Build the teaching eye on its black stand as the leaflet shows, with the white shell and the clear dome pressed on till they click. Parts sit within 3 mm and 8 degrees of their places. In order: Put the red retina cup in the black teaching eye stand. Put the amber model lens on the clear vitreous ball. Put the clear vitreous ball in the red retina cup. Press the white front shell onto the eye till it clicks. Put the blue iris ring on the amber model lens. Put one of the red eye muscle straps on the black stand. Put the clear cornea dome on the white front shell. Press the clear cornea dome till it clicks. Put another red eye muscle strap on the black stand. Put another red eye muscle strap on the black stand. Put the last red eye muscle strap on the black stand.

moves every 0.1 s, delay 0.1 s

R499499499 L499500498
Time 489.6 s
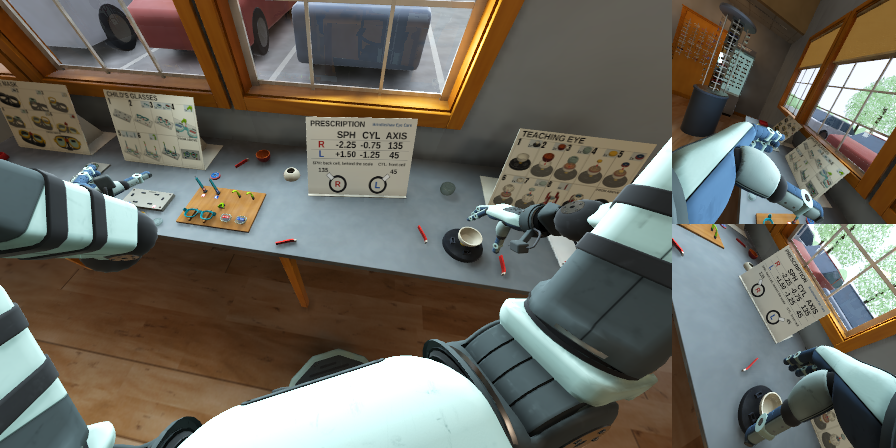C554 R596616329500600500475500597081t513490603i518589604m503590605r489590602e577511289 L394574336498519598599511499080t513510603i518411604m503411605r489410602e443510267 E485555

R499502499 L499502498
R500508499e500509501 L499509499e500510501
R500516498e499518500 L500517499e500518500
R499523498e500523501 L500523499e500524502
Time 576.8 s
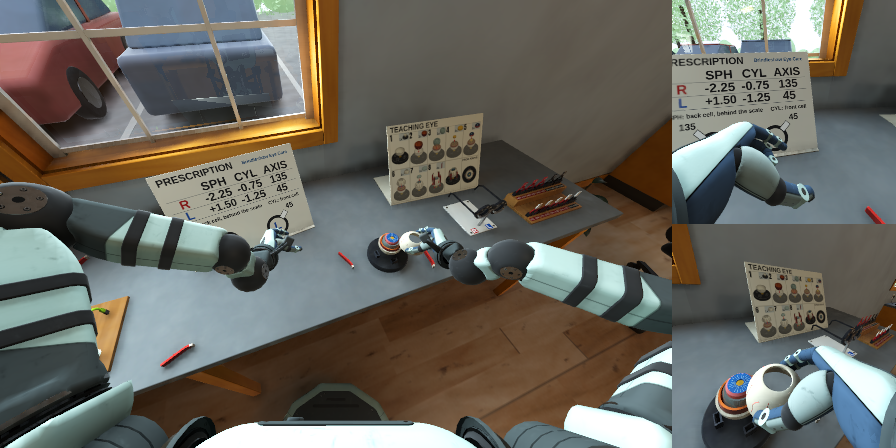C548 R559626346449576540562500579065t513504605i520580606m505582605r492535548e621568270 L468623346556568547564500424036t513495605i513427606m505464562r492466555e408546292 E500549

L445496491500496500500
L445496491500496500500
L449497491500496501500
L468498494
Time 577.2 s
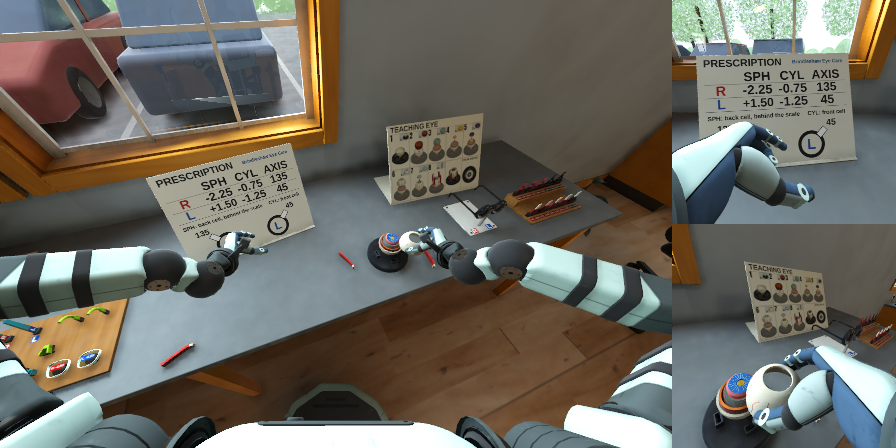C548 R559626346449576540562500579065t513504605i520580606m505582605r492535548e622568270 L445622342553568550569500428036t513495605i513427606m505464562r492466555e385554269 E500549

hold
hold
hold
hold
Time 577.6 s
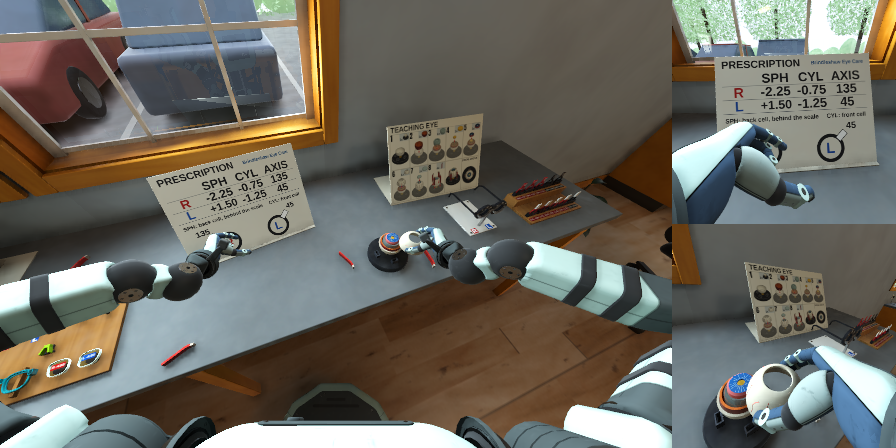C548 R559626347449577540562500579065t513504605i520580606m505582605r492535548e622568270 L437621341552568551570500429036t513495605i513427606m505464562r492466555e380559259 E500549

hold
R499498497
R500498497 L500499498
hold
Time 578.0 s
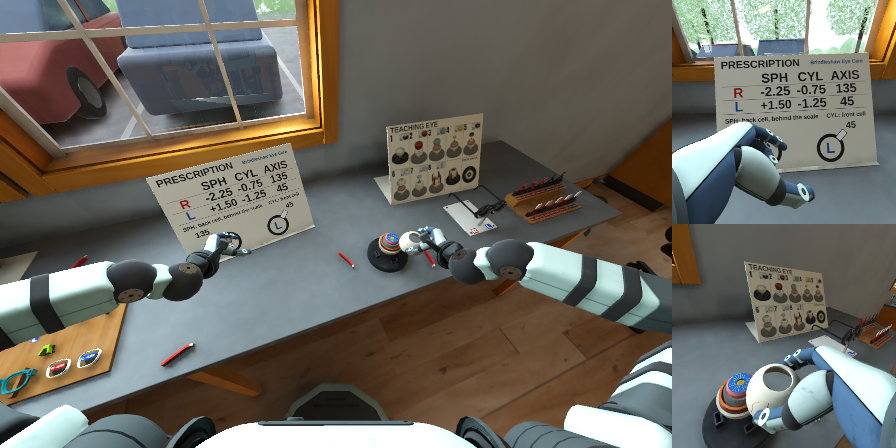C548 R559626346449577540562500579065t513504605i520580606m505582605r492535548e622568270 L437621341552569551571500429036t513495605i513427606m505464562r492466555e380559259 E500549

R500499499
hold
hold
R488502510499500500500
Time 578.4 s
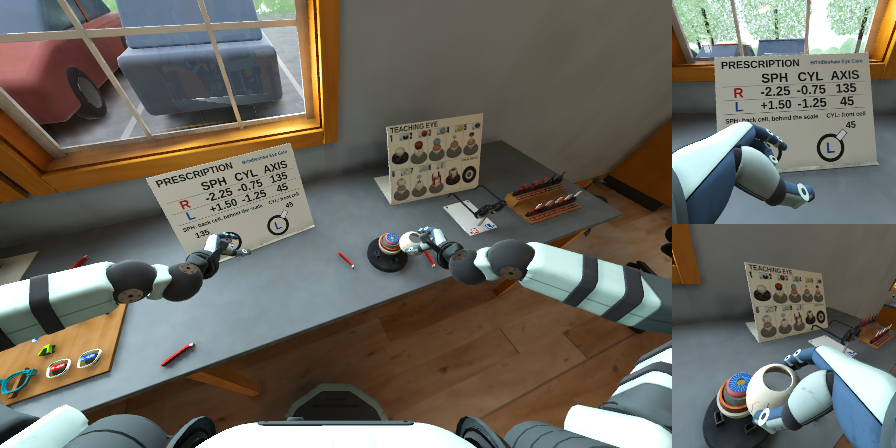C548 R559626346449577540562500579065t513504605i520580606m505582605r492535548e622567270 L437621341552569551571500429036t513495605i513427606m505464562r492466555e380559259 E500549

R477504520
R471508524499500500500
R475511522499500501500
R484518513
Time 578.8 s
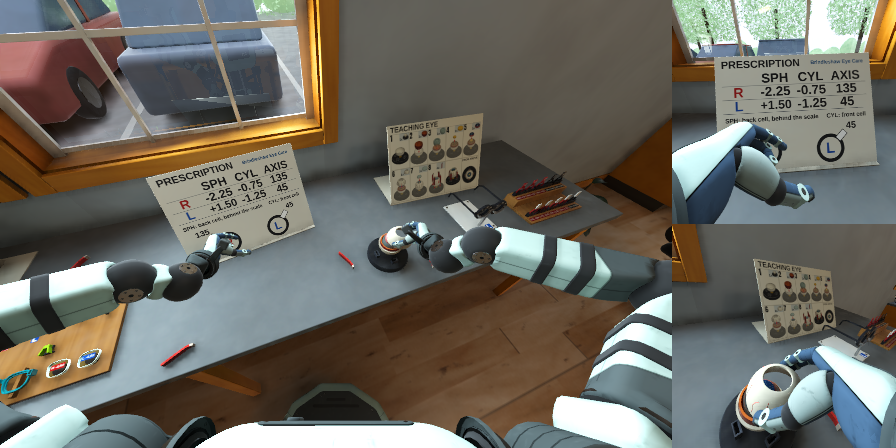C548 R550628354449577539562501579065t513504605i520580606m505582605r492535548e615566281 L437621341552569551571500429036t513495605i513427606m505464562r492466555e380559259 E500549

R494523503
R500519498
R502511499e500509500
Re501507499
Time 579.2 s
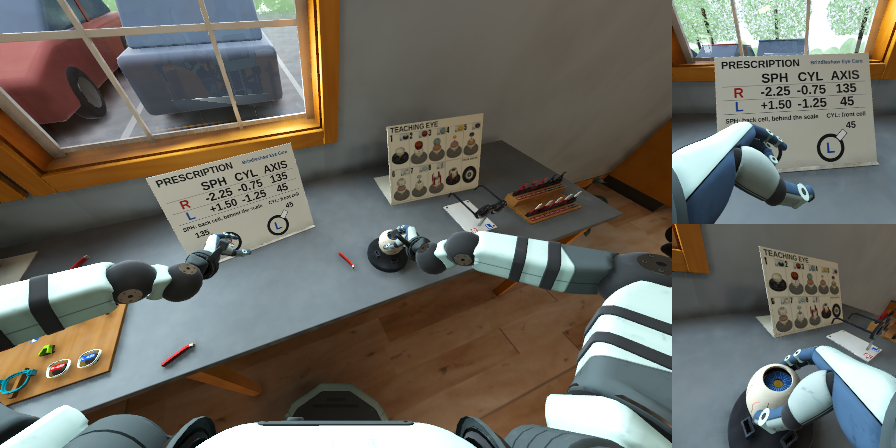C548 R547636357449577538562502579065t513504605i520580606m505582605r492535548e610570286 L437621341552569551571500429036t513495605i513427606m505464562r492466555e380559259 E500549

R500501499
hold
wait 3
R500501499t500519499i499490501m501489500r500500501
R500502499t501533494i498482501m501482499
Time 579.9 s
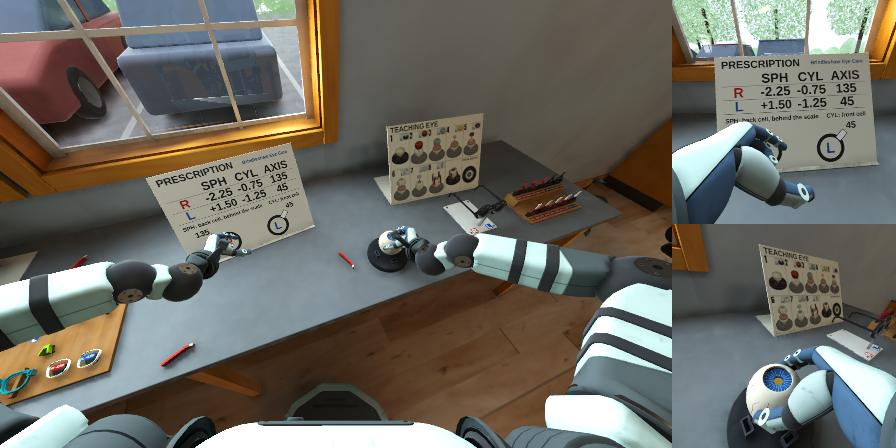C548 R547637357449577538562502579065t513504605i520580606m505582605r492535548e611571286 L437621341552569551571500429036t513495605i513427606m505464562r492466555e380559259 E500549

R500505499t503544487i498476499m500476497r500501500
R500508499r500501499
R500511499m499476497
R500513499r500500499
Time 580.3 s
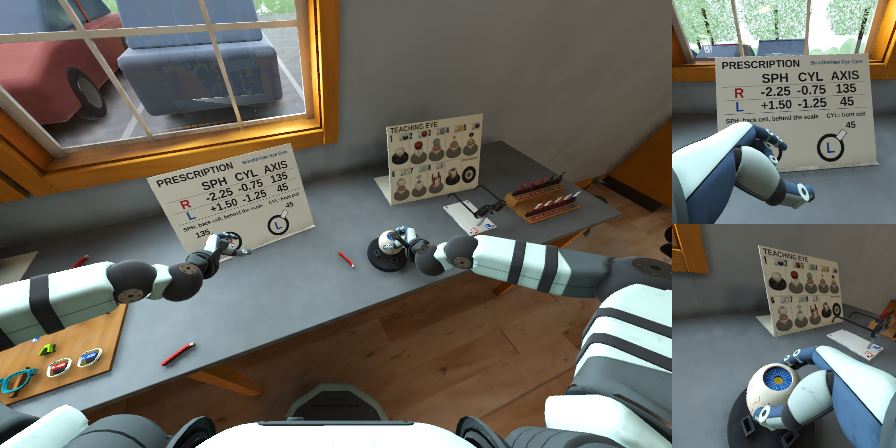C548 R547638357449576539562501579062t515506604i520579606m506582605r492536548e611572287 L437621341552568552571500429036t513495605i513427606m505464562r492466555e380559260 E500549

R500515499t502543487i498478499m499477497
R500517499
hold
hold
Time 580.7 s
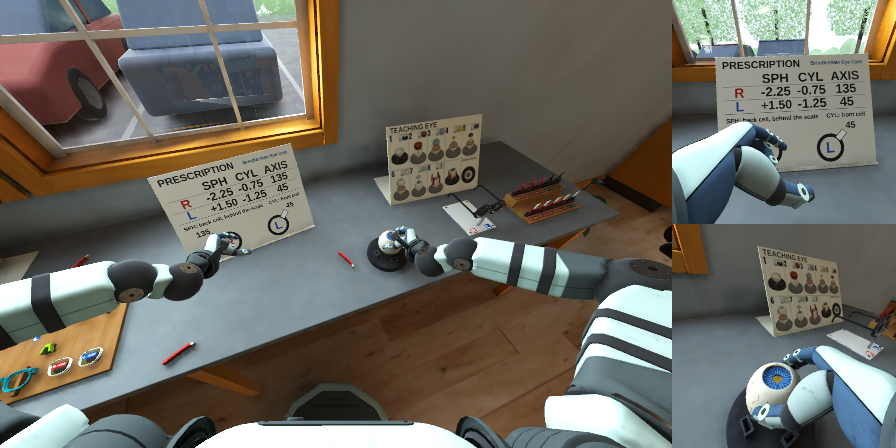C548 R548638358448576540562500579062t517506604i522579605m507581605r492536548e611573287 L437621342552568552571500429036t513495605i513427606m505464562r492466555e380559261 E500549

hold
R499511500t499537492i497482501m498481499r499501499
R499507500t498529496i497487501m499486500
R499504500t497522497i498490501m499489500
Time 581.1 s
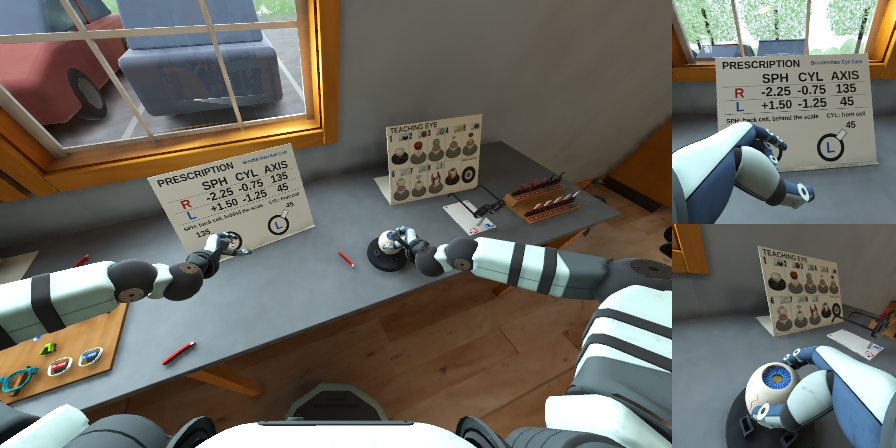C548 R548638358448576540562500579062t517506604i522579606m506581605r491536547e611573287 L437621342552568552571500429036t513495605i513427606m505464562r492466555e380559261 E500549

R499501499t497519498i498492500m499491500
R499499499t498516499i499494500m499493500
R499499499t499511500i499496501m500495501
Rt500504500i500498500m500498500
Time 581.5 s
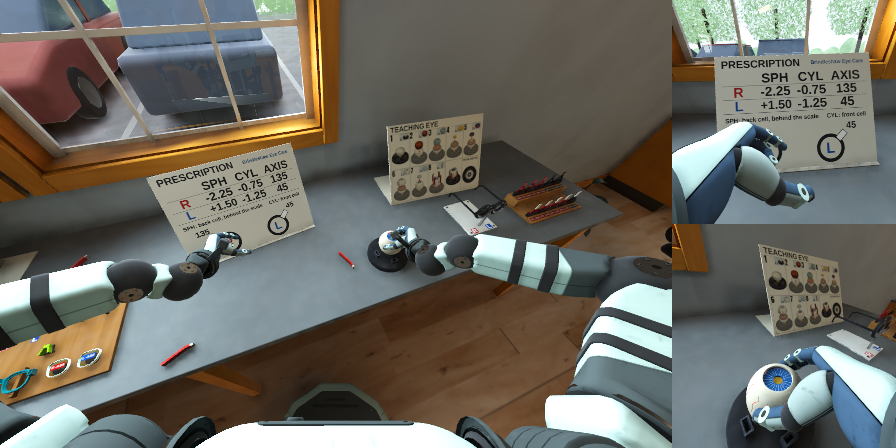C548 R548637357449577539562501579063t515505604i520579605m505582605r491537547e611571286 L437621341552569551571500429036t513495605i513427606m505464562r492466555e380559259 E500549

Rt501500500i501500500m501500500
Rt501500500
Rt501499500i500500501m501500500
Ri500501501m500501500
Rt501497499i500503500m500503500
Rt500494499i500506499m500506500r500499502
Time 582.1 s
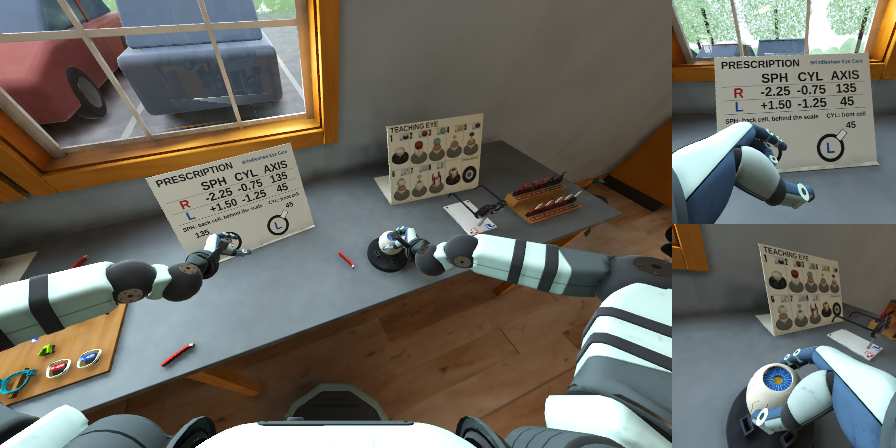C548 R547638357449577538562502579067t516503604i521581606m506584605r491537547e611571286 L437621341552569551571500429036t513495605i513427606m505464562r492466555e380559259 E500549

Rt498490500i499507499m499506501r500499504
Rt497489500
Rm499501500r500499505
hold
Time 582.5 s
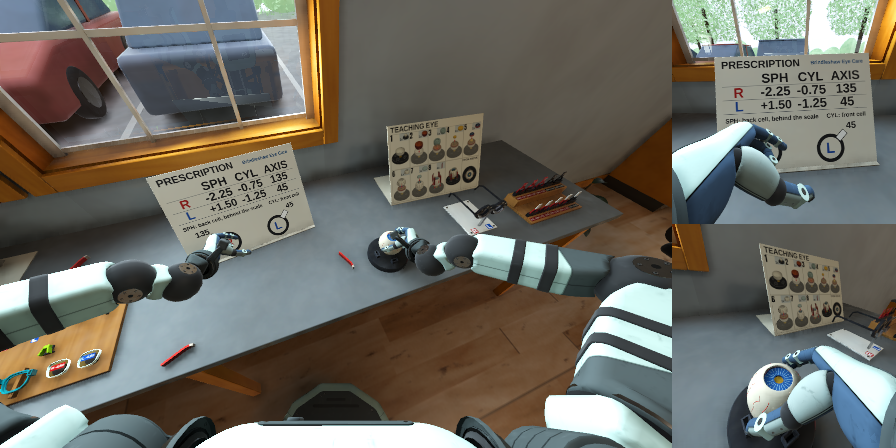C548 R547638357449577538562502579081t514493604i521589605m505591605r491536550e611571286 L437621341552569551571500429036t513495605i513427606m505464562r492466555e380559259 E500549

Rm500499500r501499504
Rr501499503
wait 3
Ri500501500m500499500
R501500500
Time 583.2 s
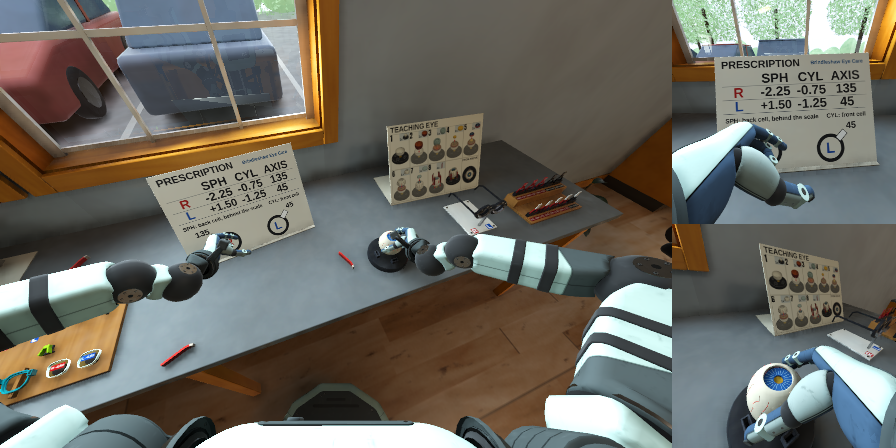C548 R547638357449577538562502579081t513490603i520587605m505590605r492534556e611571286 L437621341552569551571500429036t513495605i513427606m505464562r492466555e380559259 E500549

hold
hold
hold
R502487497 L500482501500501499500
R504475495 L500466503
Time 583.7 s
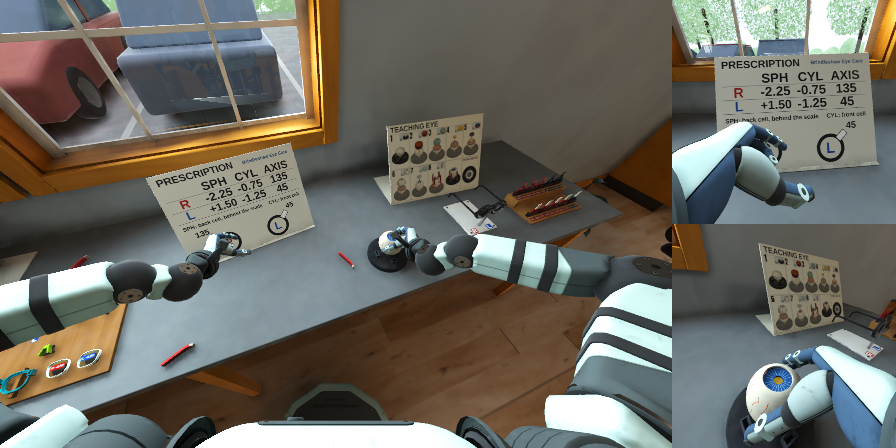C548 R548638357449577538562502579081t513490603i520588605m505589605r492534556e611571286 L437621341552569551571500429036t513495605i513427606m505464562r492466555e380559259 E500549

R509471491501501501500 L500457503
R516474486502502502500 L501460502500499500500e506478501
R526480480503504503500 L501475501500498501500e505485503
R534486475504506504500 L501491499
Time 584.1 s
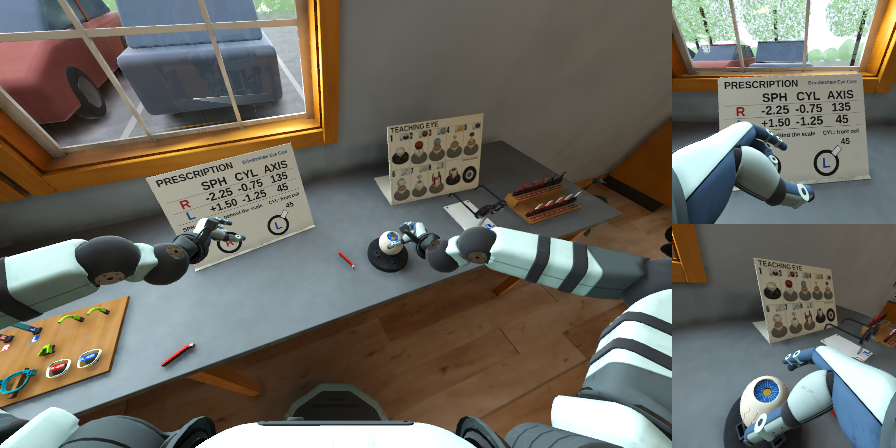C548 R551627354448576540563502578081t513490603i520588605m505589605r492534556e615567281 L437606343553568551570499429036t513495605i513427606m505464562r492466555e381552257 E500549

R538489471505507504500
R535489472505506504500
R522493482504504503500
hold
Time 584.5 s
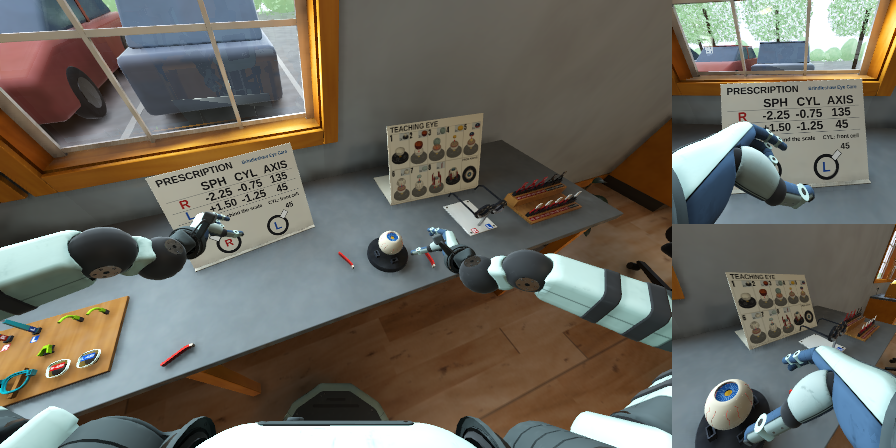C548 R566622343448570550570501572081t513490603i520588605m505589605r492534556e626569260 L437604343551568552571500430036t513495605i513427606m505464562r492466555e382550258 E500549

R500500500
hold
hold
hold
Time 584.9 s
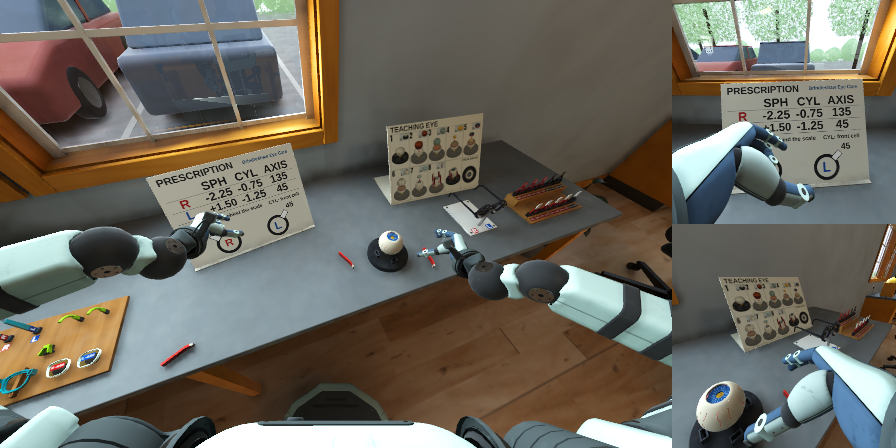C548 R568621342448568551571500571081t513490603i520588605m505589605r492534556e627570257 L437604343551569552571500430036t513495605i513427606m505464562r492466555e382550258 E500549

hold
R500499498 L501499499
hold
hold
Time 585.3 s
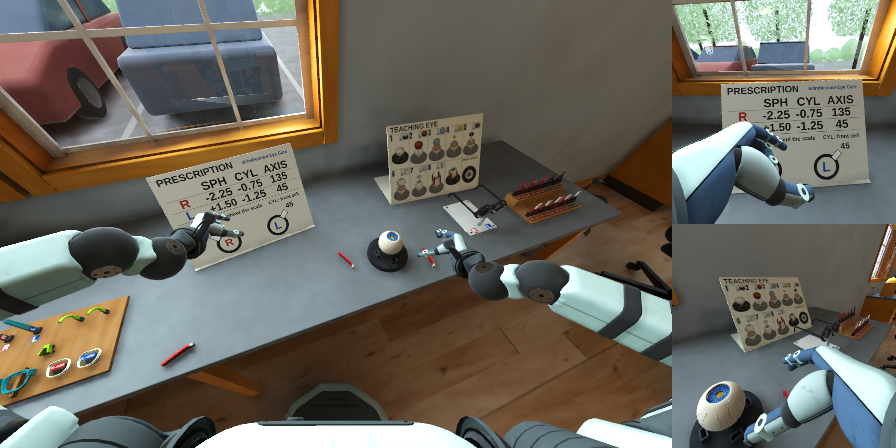C548 R568621342448568551571500571081t513490603i520588605m505589605r492534556e627570257 L437604343551568552571500430036t513495605i513427606m505464562r492466555e382550259 E500549

hold
hold
B496502500
B485507500
B471515500
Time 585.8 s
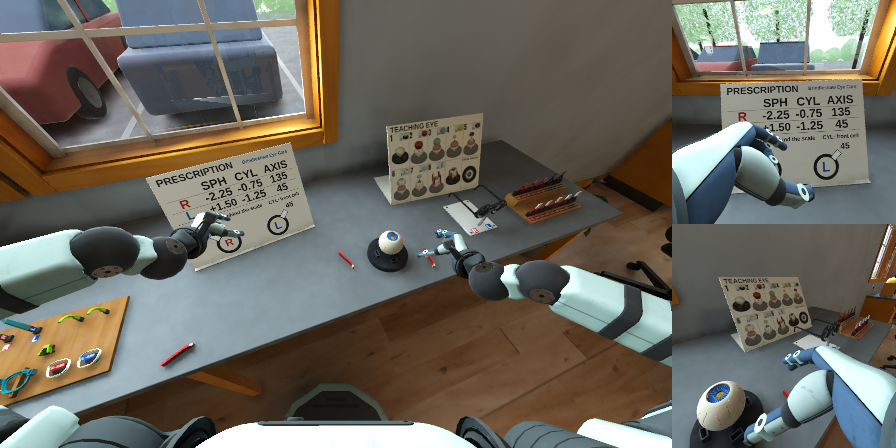C548 R567621341448568551571500571081t513490603i520588605m505589605r492534556e627570256 L437604343551569552571500430036t513495605i513427606m505464562r492466555e382550258 E500549

B460521501
L495497492501500499500 B456523501
B458521500
B467516500
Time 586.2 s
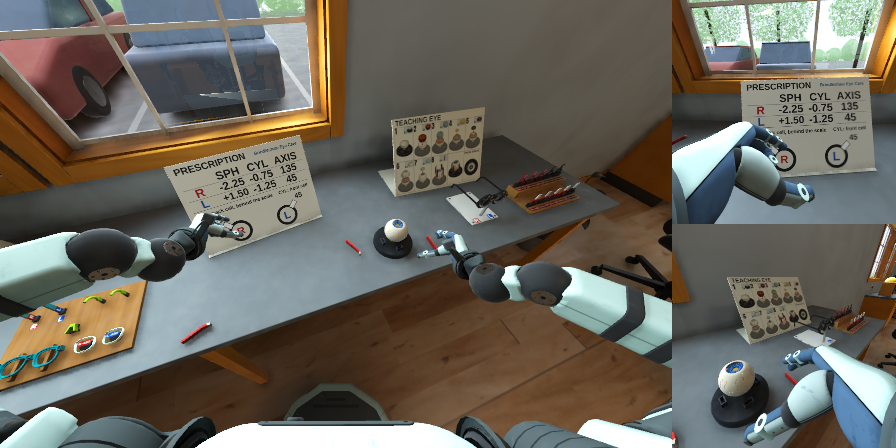C548 R567621341448568552570500571081t513490603i520588605m505589605r492534556e627570257 L437603342552568552571500430036t513495605i513427606m505464562r492466555e382550258 E500549

R503503504499500500500 B482509500
R504504505 B495505500
B498508500
L501501503 B495516500
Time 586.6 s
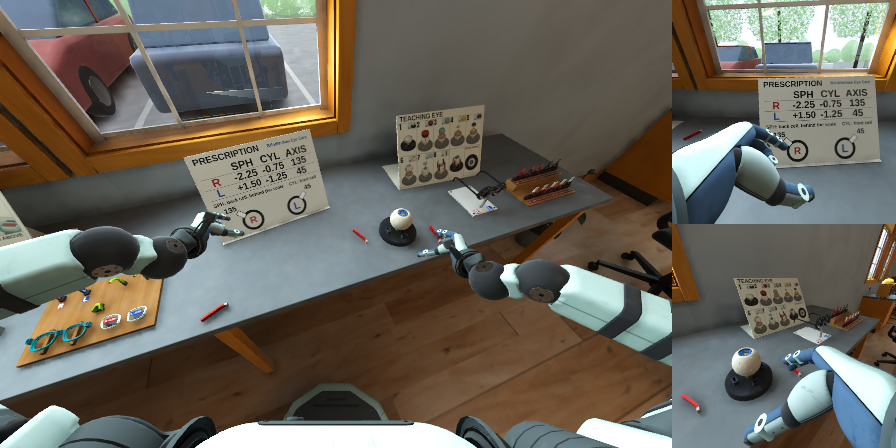C548 R568621342448568552571500571081t513490603i520588605m505589605r492534556e627570259 L437603344552568552571500430036t513495605i513427606m505464562r492466555e382550260 E500549

B491526500
B487535500
B484543500
B482550500
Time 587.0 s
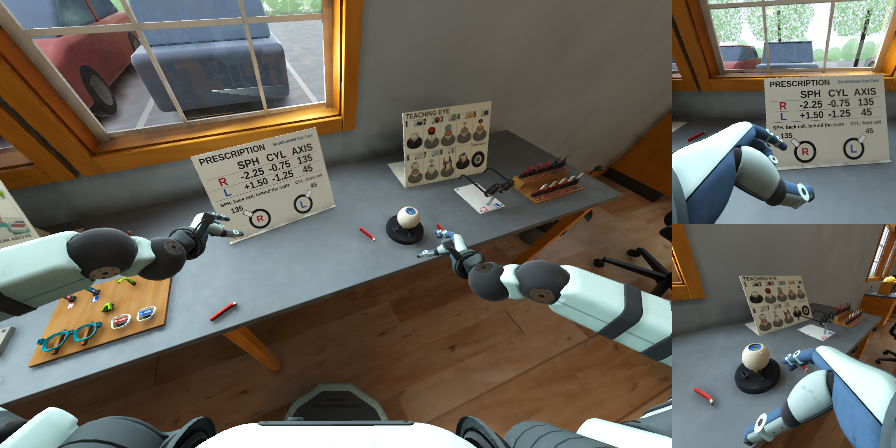C548 R567621341448568551570501571081t513490603i520588605m505589605r492534556e626570257 L437603342552568552571500430036t513495605i513427606m505464562r492466555e380550257 E500549

B480556500
B479559500
B477563500
B477565500
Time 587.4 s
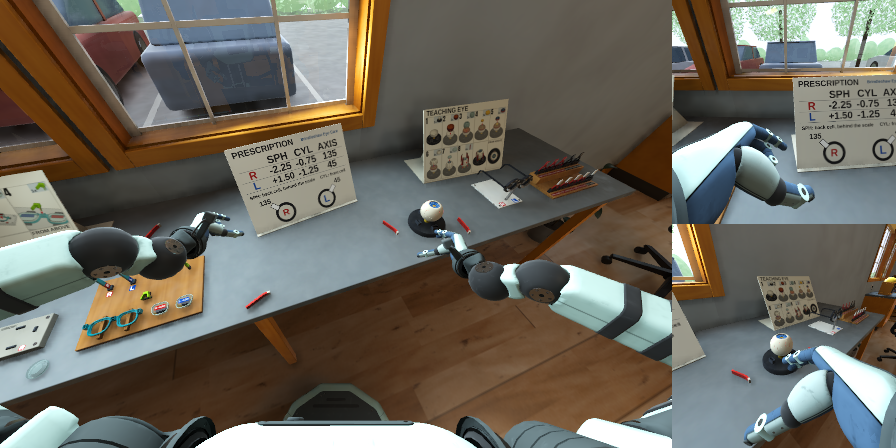C548 R567621341448568551570501571081t513490603i520588605m505589605r492534556e626570256 L437604343552568552571500430036t513495605i513427606m505464562r492466555e381550258 E500549

B476567500
B476566500
B476565500
B477563499
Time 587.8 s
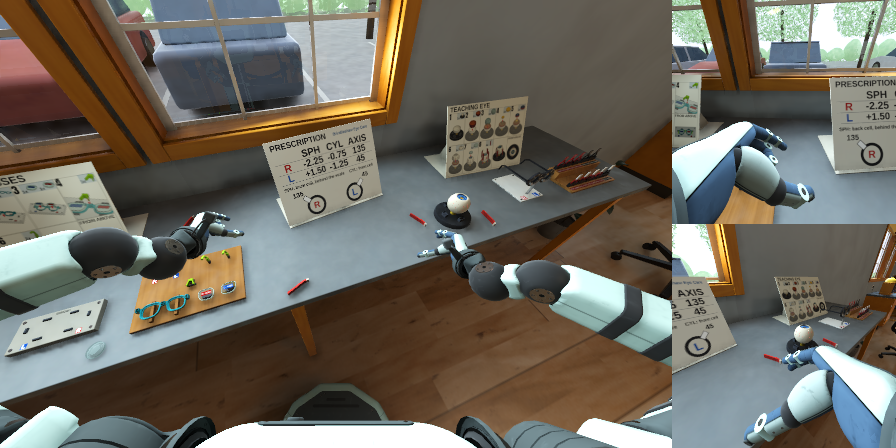C548 R568621341448568551570500571081t513490603i520588605m505589605r492534556e627570257 L437604343552568552571499430036t513495605i513427606m505464562r492466555e382550258 E500549

B479558499
B481554500
B483548500
B485541500
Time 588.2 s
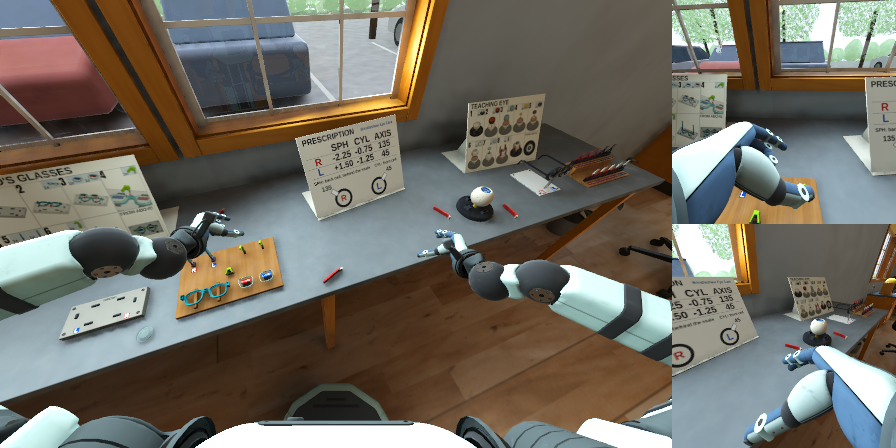C548 R568621342448569551571500571081t513490603i520588605m505589605r492534556e628570257 L437604343552568552571499430036t513495605i513427606m505464562r492466555e383550259 E500549

B488533500
B491526500
B494517500
B498508500
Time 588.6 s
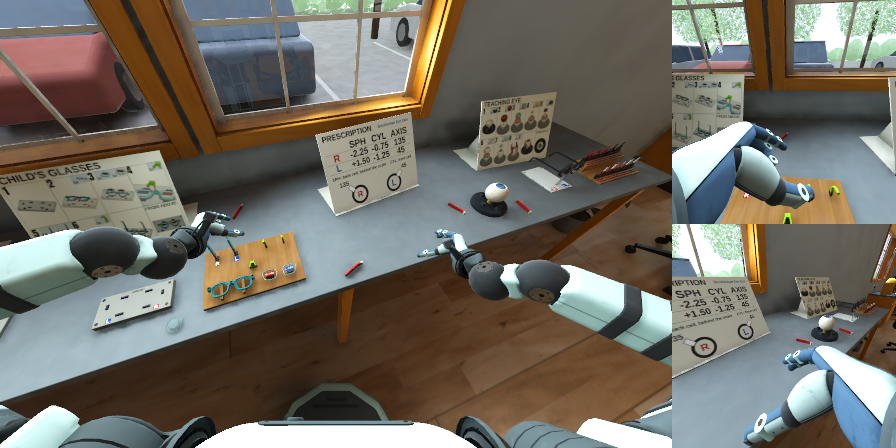C548 R568621342448569551571500571081t513490603i520588605m505589605r492534556e628570257 L438604343552568552571499430036t513495605i513427606m505464562r492466555e383550259 E500549

B504506500
B512515500
B522527500
B530538500
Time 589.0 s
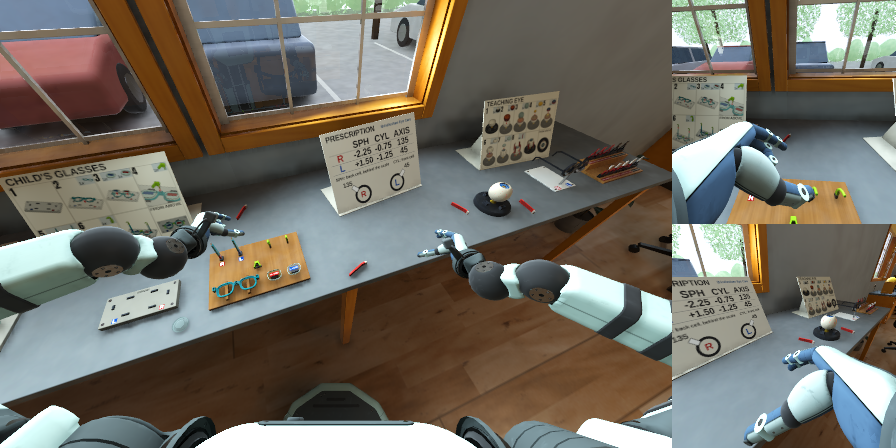C548 R567621342448568551571501571081t513490603i520588605m505589605r492534556e625570258 L437603344551568552571500430036t513495605i513427606m505464562r492466555e380550260 E500549

B534544500
B535546500
B532541500
B526532500
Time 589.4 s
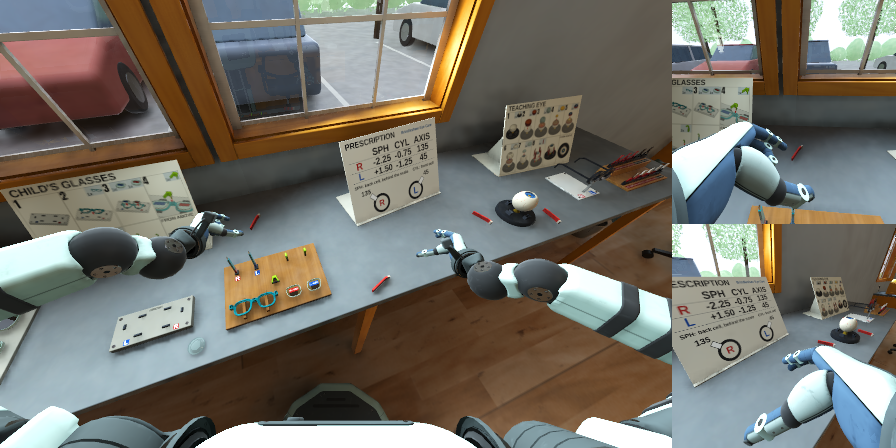C548 R568621342448569551570500571081t513490603i520588605m505589605r492534556e628570257 L437604343552568552571499430036t513495605i513427606m505464562r492466555e383550258 E500549

B517521500
B508510500
hold
hold
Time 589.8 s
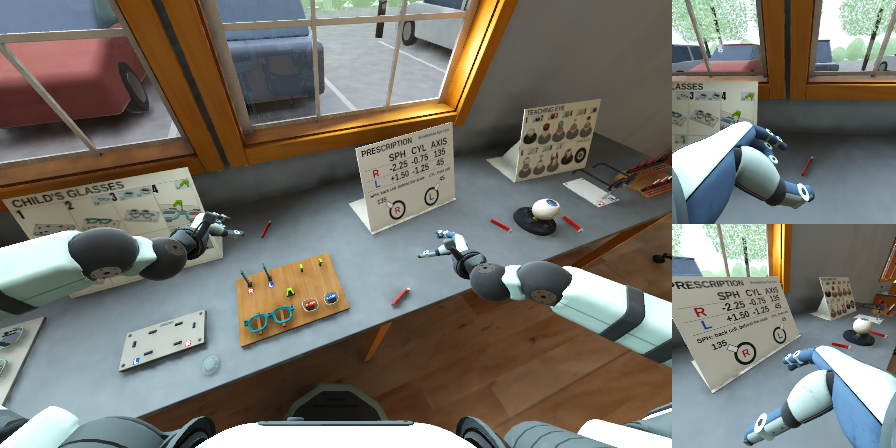C548 R568621341448569551571500571081t513490603i520588605m505589605r492534556e629570255 L438604342552568552571499429036t513495605i513427606m505464562r492466555e383550257 E500549

hold
hold
hold
hold
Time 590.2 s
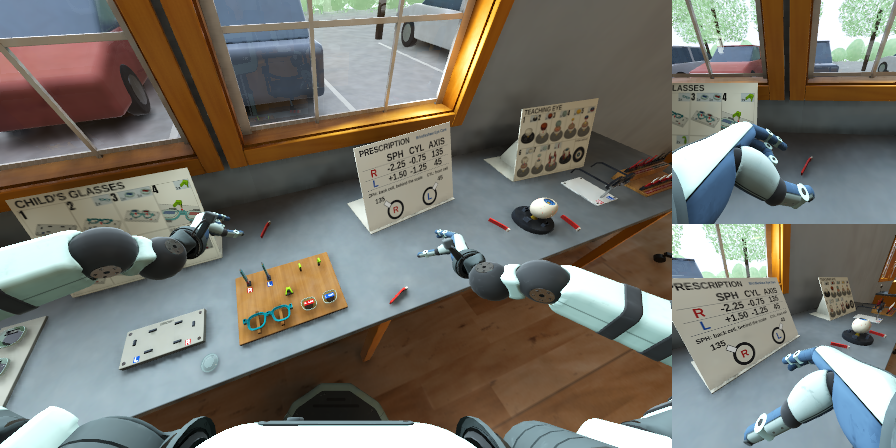C548 R567621342448568551571500571081t513490603i520588605m505589605r492534556e627570257 L437603343552568552571500430036t513495605i513427606m505464562r492466555e382550259 E500549

hold
hold
hold
hold
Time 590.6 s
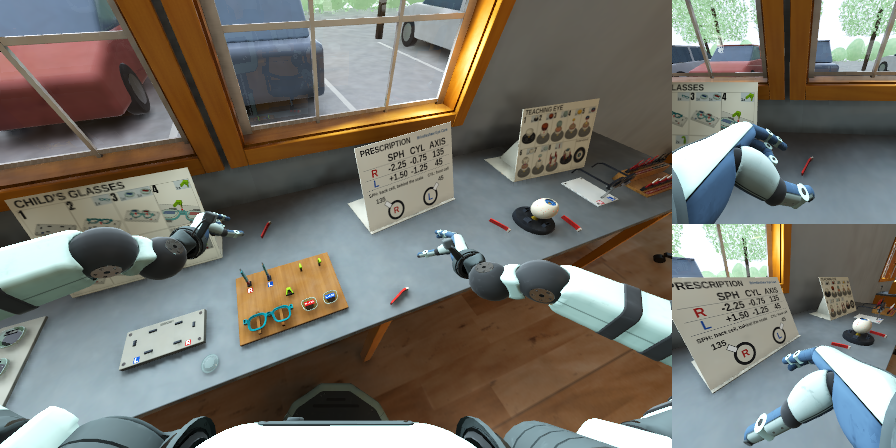C548 R568621341448568551571500571081t513490603i520588605m505589605r492534556e627570257 L437604343552568552571500430036t513495605i513427606m505464562r492466555e382550258 E500549

L500510507495495501500t500498500i500502500
L500520514489490503500t500494500i500506500
L501525518487488504500t500491500i500509500
L501525518487488504500t500490500i500511500
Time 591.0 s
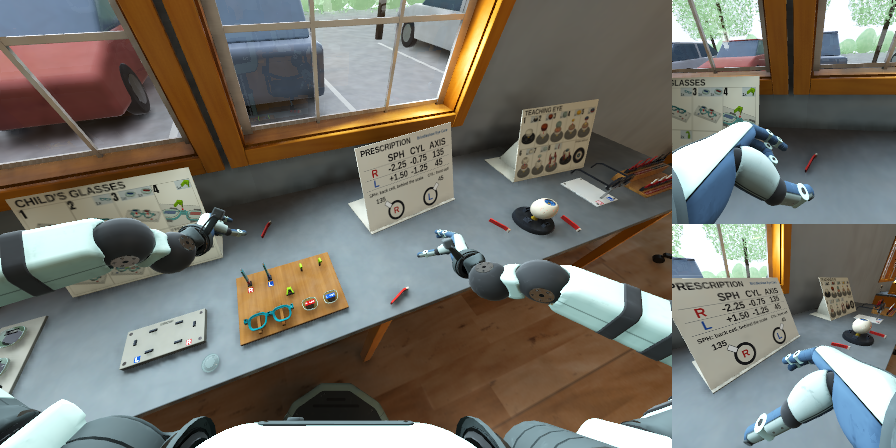C548 R568621342448568551571500571081t513490603i520588605m505589605r492534556e627570257 L437608346547573550576496435034t513493605i513430606m505464562r492466555e389543267 E500549

L500527518488487504500t500490500i500511500
L499529519490486505500t500491500i500505500
L499532521492485506500t500497500i500504500
L500535523493485506500t500497500
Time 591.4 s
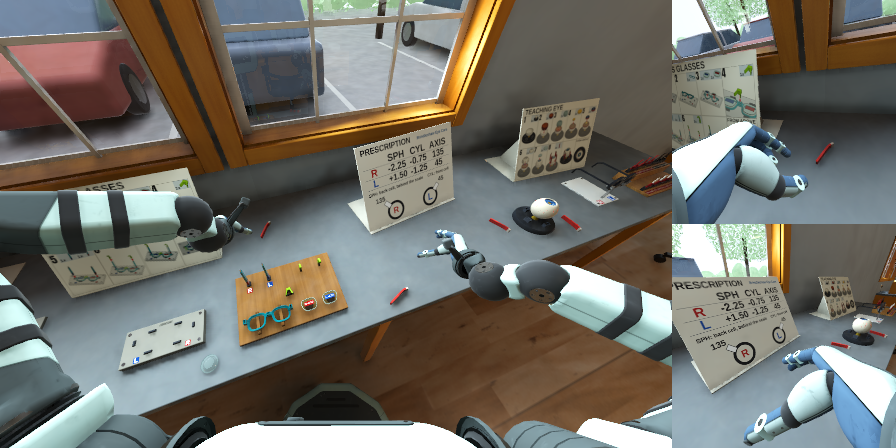C548 R568621341448568551571500571081t513490603i520588605m505589605r492534556e627570257 L436620354533584543587491452016t513481605i513442606m505464562r492466555e406537286 E500549

L500539525495485506500t500497499i500506499r500500499
L499540526497485506500t500498500i500501500r500500501
L499542526500486506500r500500501
L499539524502488504500r500500501
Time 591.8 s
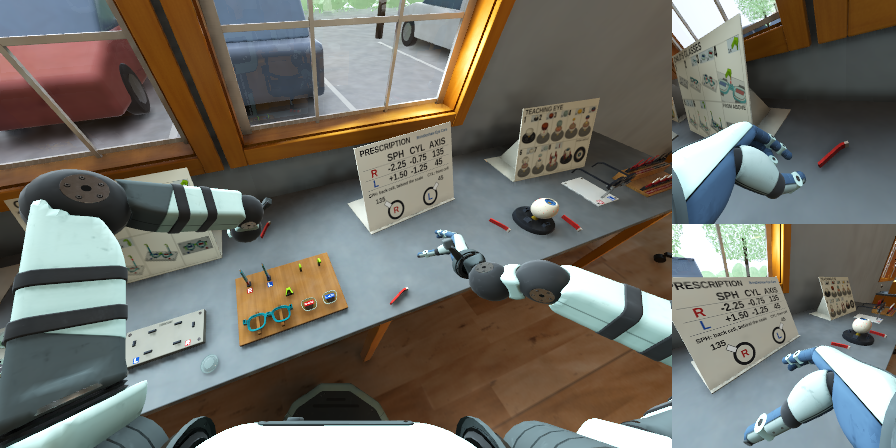C548 R567621341448568551571500571081t513490603i520588605m505589605r492534556e627570257 L436637365516590542596495473011t513478604i513445605m505464562r492466555e426547302 E500549

L499524514502493502500
L499507504r500500499
L498499499
L498499498501500500500
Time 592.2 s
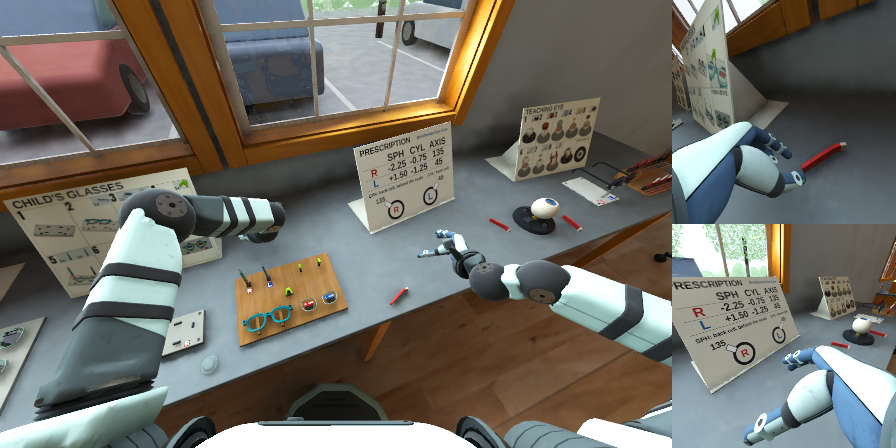C548 R567621341448568551571501571081t513490603i520588605m505589605r492534556e627570256 L435648371507589544599500484012t513478605i513444606m505464562r492466556e436559307 E500549

hold
hold
hold
hold
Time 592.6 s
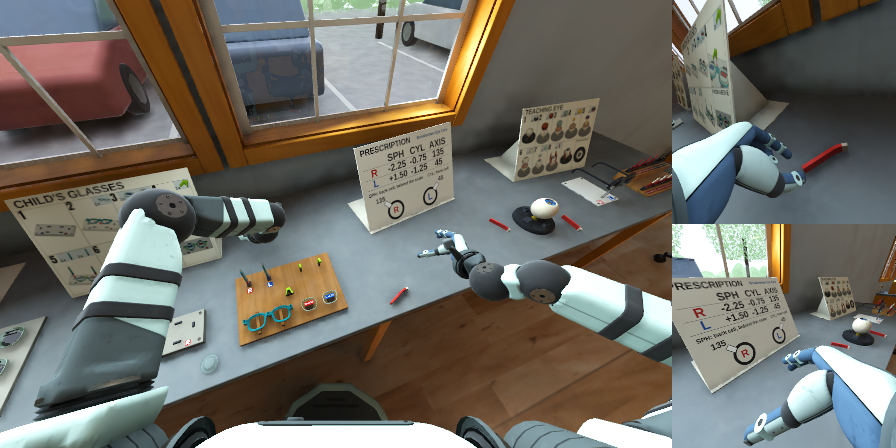C548 R568621341448568551571500571081t513490603i520588605m505589605r492534556e627570256 L435648371507589545599500484012t513478605i513444606m505464562r492466555e436559308 E500549

L498499500
L497499501
hold
L499500499
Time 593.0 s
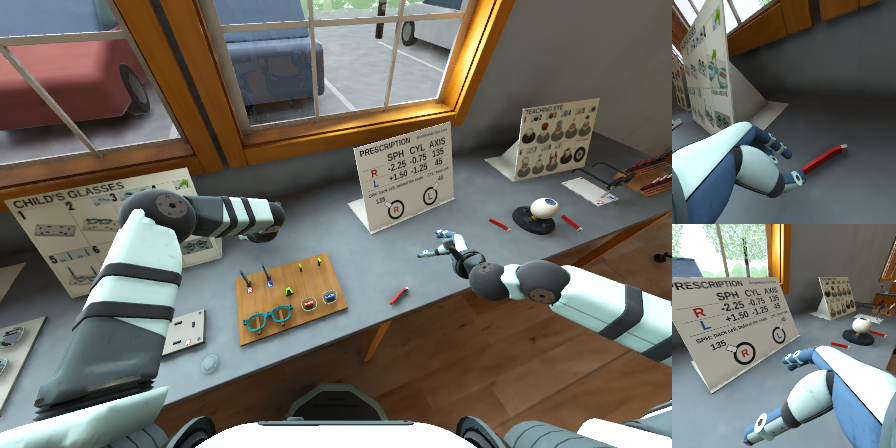C548 R567621341448568551570500571081t513490603i520588605m505589605r492534556e627570256 L435648372507589545599500484012t513478605i513444606m505464562r492466555e436559308 E500549

hold
hold
L501504507
L502509515
L502512517
